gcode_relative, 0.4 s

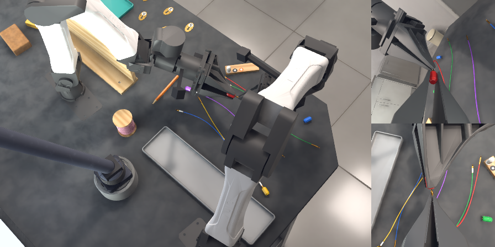R 342 -79 118, -33 46 -82, 83 56 -2, 2. L 324 -52 117, 51 -82 -27, -47 0 -88, 11. Camera -44 -473 1073, 22 40 -89, 77 -64 -9

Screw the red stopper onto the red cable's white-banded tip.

T1 G91 G1 X0.3 Y0.3 Z0.1 A0.0 B-0.1 C-0.1 S0.0
T2 G91 G1 X0.9 Y-0.8 Z-0.5 A0.0 B0.0 C0.0 S8.0
